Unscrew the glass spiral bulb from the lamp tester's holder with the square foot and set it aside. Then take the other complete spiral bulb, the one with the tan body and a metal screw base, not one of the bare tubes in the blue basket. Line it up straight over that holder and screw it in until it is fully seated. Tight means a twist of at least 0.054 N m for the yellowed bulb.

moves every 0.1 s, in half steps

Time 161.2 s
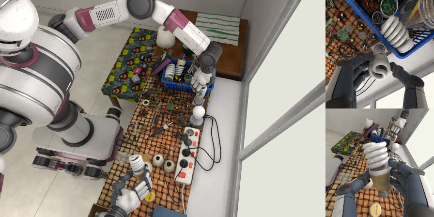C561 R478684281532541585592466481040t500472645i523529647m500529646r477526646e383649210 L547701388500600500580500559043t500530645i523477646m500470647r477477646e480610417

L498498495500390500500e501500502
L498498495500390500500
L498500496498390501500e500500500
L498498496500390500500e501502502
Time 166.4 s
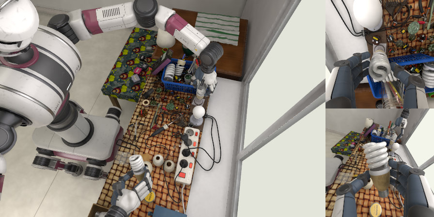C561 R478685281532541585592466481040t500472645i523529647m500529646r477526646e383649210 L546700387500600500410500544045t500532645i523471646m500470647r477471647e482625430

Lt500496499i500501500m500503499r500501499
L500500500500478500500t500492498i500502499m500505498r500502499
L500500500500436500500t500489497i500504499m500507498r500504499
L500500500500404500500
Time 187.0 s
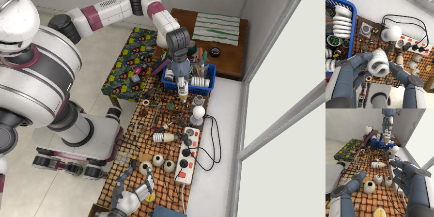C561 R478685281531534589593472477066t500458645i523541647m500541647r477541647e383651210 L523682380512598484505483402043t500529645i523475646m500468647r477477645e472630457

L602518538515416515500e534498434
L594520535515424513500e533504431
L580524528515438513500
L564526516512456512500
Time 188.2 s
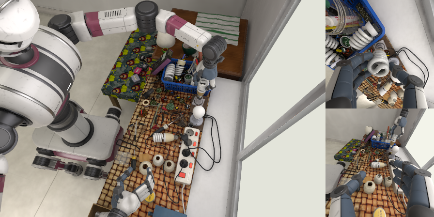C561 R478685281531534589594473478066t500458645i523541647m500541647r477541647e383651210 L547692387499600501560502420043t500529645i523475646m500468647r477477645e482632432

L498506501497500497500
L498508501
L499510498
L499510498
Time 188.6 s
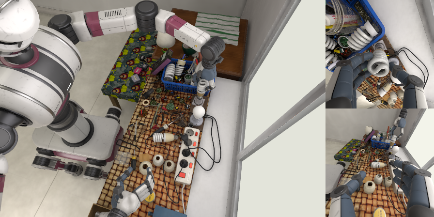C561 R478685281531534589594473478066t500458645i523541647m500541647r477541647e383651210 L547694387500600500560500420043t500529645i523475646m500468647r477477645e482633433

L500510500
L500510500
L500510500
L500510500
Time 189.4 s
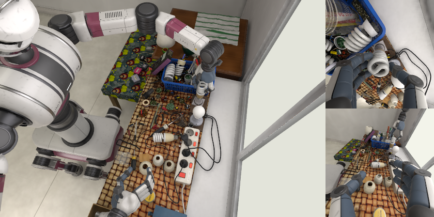C561 R478685281531534589593473478066t500458645i523541647m500541647r477541647e383651210 L547698388500600500560500420043t500528645i523475646m500468647r477477645e482635433

L500508500
L500506500
L499506503
L499510503
L499512503
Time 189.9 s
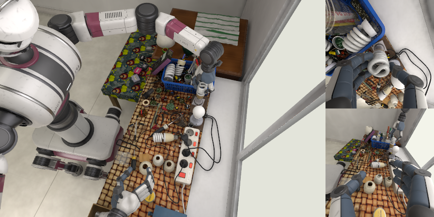C561 R478685281531534589593473478066t500458645i523541647m500541647r477541647e383651210 L547699387500600500560500420043t500529645i523476645m500468646r477477645e482636433

L501500502
hold
hold
L499500503
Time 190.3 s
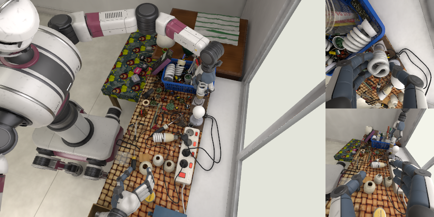C561 R478685281531534589593473478066t500458645i523541647m500541647r477541647e384651210 L547699387500600500560500420043t500529645i523476646m500468646r477477645e482636433

hold
hold
L499500503500544500500
L499502503500586500500
L500502504500604500500
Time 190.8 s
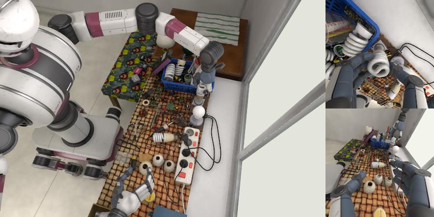C561 R478685281531534589593473478066t500458645i523541647m500541647r477541647e383651210 L547699387500600500533500406043t500529645i523476646m500468646r477477645e482636433

L500502504500606500500
L500502504500606500500
L502502504500606500500
L502502504500608500500
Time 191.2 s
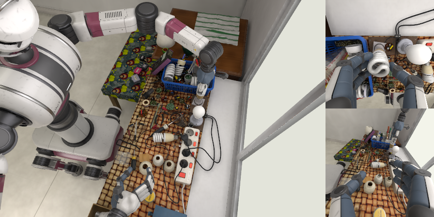C561 R478685281531534589593472478066t500458645i523541647m500541647r477541647e383651210 L546699387500600500458500409043t500529645i523476646m500468646r477477645e482635433

L503502503500608500500
L503502503500606500500
L504502500500606500500
L504502500500608500500
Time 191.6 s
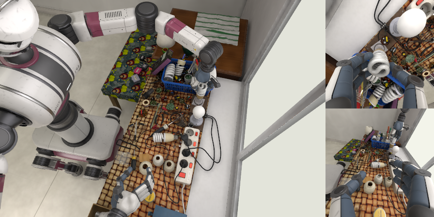C561 R478685281531534589593472478066t500458645i523541647m500541647r477541647e383651210 L546699388500600500406500465043t500529645i523476645m500468646r477477645e482635433

L504502498500608500500e501508497
L503502497500606500500
L503502497500600500500t500492498i500501500m500507499
L503502497498566501500t500497500m500502500
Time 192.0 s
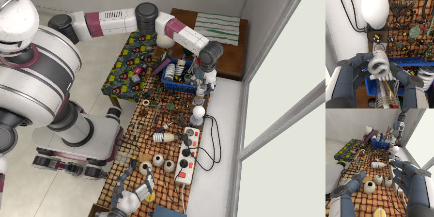C561 R478685282531534589593472478066t500458645i523541647m500541647r477541647e383651210 L546699388500600501408500539043t500530645i523476645m500468646r477477645e482636434

L502502495498530501500t500501500i500499500m500499500r500499500
Lt500502500i500497500m500498500r500497500
Lt500503500i500496500m500496500r500496500
Lt500503500i500495500m500495500r500495500
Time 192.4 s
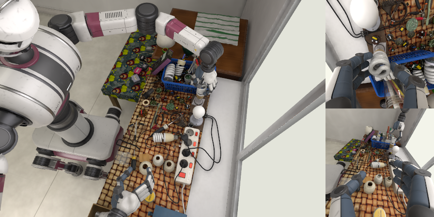C561 R478685281531534589593473478066t500458645i523541647m500541647r477541647e383651210 L547699388500600500414500550048t500533645i523474646m500467646r477475645e482636433

Lt500506500i500491501m500495500r500490501
Lt500506500i500492501m500498500r500491501
Lt500503500i500493501m500501500r500493501
L500500500500480500500m500501500
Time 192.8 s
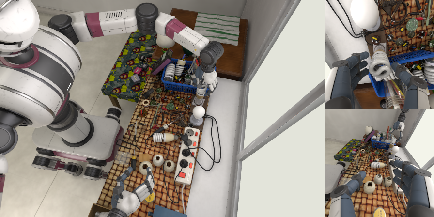C561 R478685281531534589593472478066t500458645i523541647m500541647r477541647e383651210 L547699388500600500414500550057t500538645i523466647m500463646r477466646e482636433

L500500500500438500500r500498500
L501500502500406500500
L501500502500396500500
L498500501500394500500
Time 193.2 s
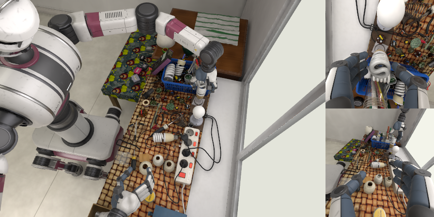C561 R478685281531534589593473478066t500458645i523541647m500541647r477541647e383651210 L547699388500600500400500494056t500538645i523464647m500464646r477464647e482636433

L498500501500392500500
L500500500500392500500
L500500500500392500500e499506498
L500500500500394500500
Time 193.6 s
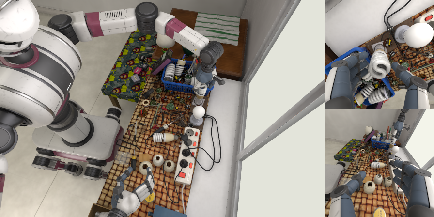C561 R478685281531534589593473478066t500458645i523541647m500541647r477541647e383651210 L547699388500600500434500425056t500538645i523464647m500464646r477464646e482636433

L500502500500394500500
L500502500500392500500
L500500500500392500500
L498498501500394500500
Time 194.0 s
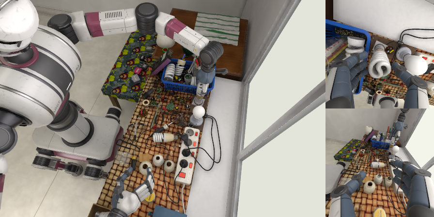C561 R478685281531534589594473478066t500458645i523541647m500541647r477541647e384651210 L547699388500600500507500400056t500538645i523464647m500464646r477464646e481636433

L498500501500394500500
L500500500500392500500
L500500500500392500500
L499500498500394500500e502506499
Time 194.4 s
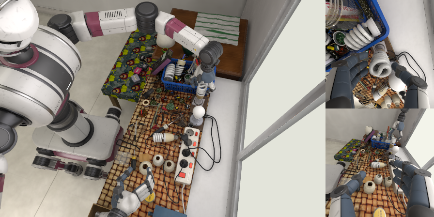C561 R478685281531534589593473478066t500458645i523541647m500541647r477541647e383651210 L546699388500600500576500434056t500538645i523464647m500464646r477464646e481635434

L499500498500394500500
L500502500501392502500
L500500500500392500500
L500500500500392500500
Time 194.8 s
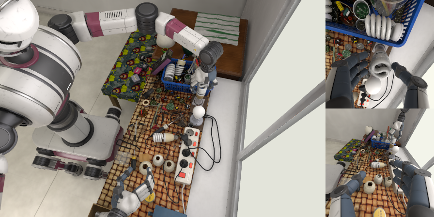C561 R478685281531534589593473478066t500458645i523541647m500541647r477541647e383651210 L546699388500600500600500507056t500538645i523464647m500464646r477464646e481636434

L500500500500394500500
L502500499500394500500
L502500499500392500500
L500500500500392500500
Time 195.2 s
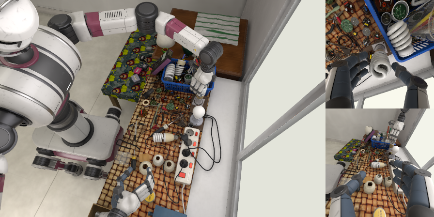C561 R478685281531534589593473478066t500458645i523541647m500541647r477541647e383651210 L546699388500600500565500576056t500538645i523464647m500464646r477464646e482635433

L500500500500394500500e500506500
L500500500500394500500
L500500500500392500500
L500500500500392500500t500495500i500505500m500507500r500505500
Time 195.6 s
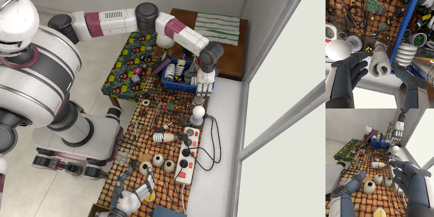C561 R478685282531534589594473478066t500458645i523541647m500541647r477541647e383651210 L547699388500600500492500600056t500538645i523464647m500464646r477464646e482636433

L500500500500392500500m500510500
L500500500500412500500t500495500i500505500m500505500r500505500
L500500500500454500500t500495500i500505500m500505500r500505500
Lt500495500i500505500m500499500r500505500
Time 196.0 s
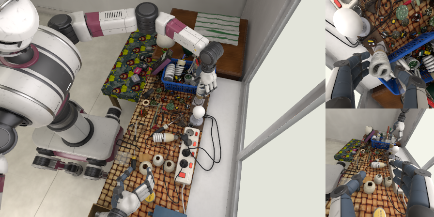C561 R478685281531534589593473478066t500458645i523541647m500541647r477541647e383651210 L546699388500600500437500578046t500533645i523469647m500470647r477469647e482635433

Lt500498500i500501500m500501500r500501500
Lt500495499i500501500m500503500r500501500
L502500499500520500500t500492498i500503499m500507499r500502499
L502500499500562500500t500490498i500504499r500503499
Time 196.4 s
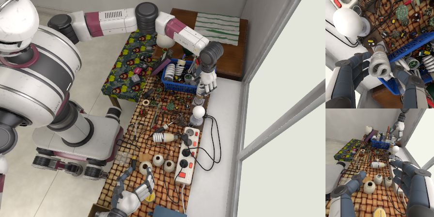C561 R478685281531534589593473478066t500458645i523541647m500541647r477541647e383651210 L546699388500600500441500581044t500531645i523472647m500470647r477472646e482635433

L500500500500594500500t500488497i500505499m500509498r500505499
L500500500500606500500
L501500497500608500500i500503499
L501500497500608500500r500502500e500506500
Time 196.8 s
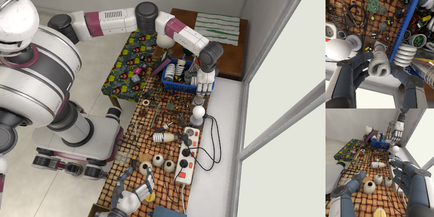C561 R478685282531534589593473478066t500458645i523541647m500541647r477541647e383651210 L546700388500600500509500600043t500530645i523477646m500470647r477476646e482635433

L500500496500608500500
L498500496500608500500m500510498
L498500496500608500500
L498500496500608500500
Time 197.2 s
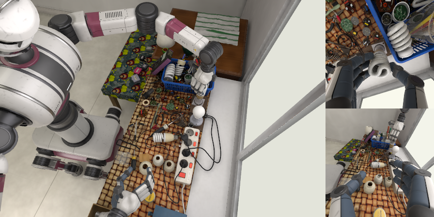C561 R478685282531534589593473478066t500458645i523541647m500541647r477541647e383651210 L547700388500600500577500564042t500530645i523478645m500470647r477477646e482636434

L498500496500608500500
L497500497500608500500
L497500497501610502500
L497500497501610502500
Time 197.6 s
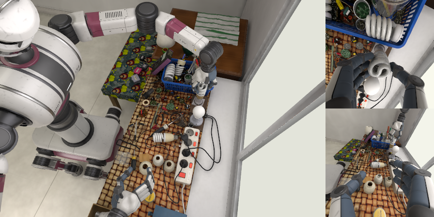C561 R478685282531534589593473478066t500458645i523541647m500541647r477541647e383651210 L547700388500600500600500491042t500530645i523478645m500470647r477477646e482635433

L497500497500608500500
L497500499500608500500e499508503
L497500499500608500500
L497500499500608500500
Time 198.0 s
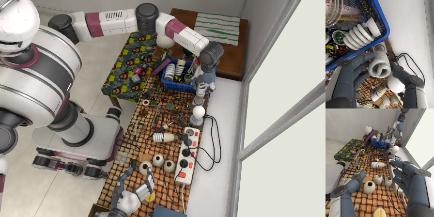C561 R478685281531534589594473478066t500458645i523541647m500541647r477541647e383651210 L547700388500600500564500423042t500530645i523478645m500470647r477477646e482636433

L496500500500608500500
L496500502500608500500
L498500501501608502500
L498500501501608502500
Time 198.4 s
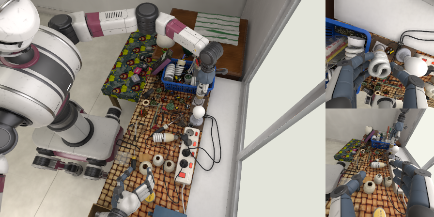C561 R478685281531534589593473478066t500458645i523541647m500541647r477541647e383651210 L547700388500600500490500400043t500530645i523478645m500470647r477477646e482636433

L498500501500608500500
L499500503500608500500
L499500503500608500500
L499500503500608500500
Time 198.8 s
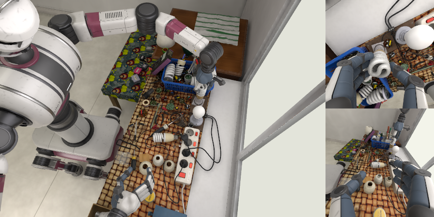C561 R478685281531534589593473478066t500458645i523541647m500541647r477541647e383651210 L547700388500600500423500437042t500530645i523478645m500470647r477477646e482636433

L501500502500608500500
L501500502500608500500
L501500502500608500500e500508500
L501500502500608500500
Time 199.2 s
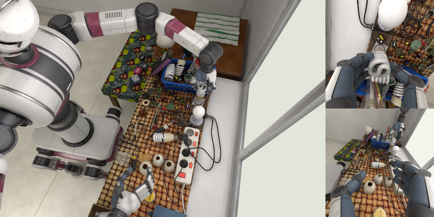C561 R478685281531534589593472478066t500458645i523541647m500541647r477541647e383651210 L546700388500600500401500510042t500530645i523478645m500470647r477477646e482636433

L500500500500588500500t500494499m500506499
L502500499500550500500t500499500m500501500
L502500499500518500500t500501500i500499500m500499500r500499500
Lt500502500i500497500m500497500r500497500
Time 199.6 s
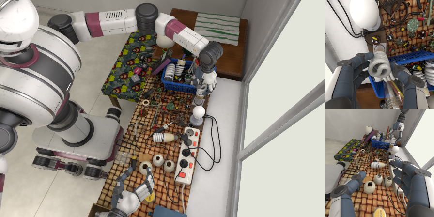C561 R478685281531534589593473478066t500458645i523541647m500541647r477541647e383651210 L547700388500600500413500550045t500532645i523478645m500469647r477477646e482636433

Lt500503500i500495500m500496500r500495500
Lt500506500i500490501m500494500r500490501
Lt500507500i500490501m500496500r500490501
Lt500504500i500492501m500498500
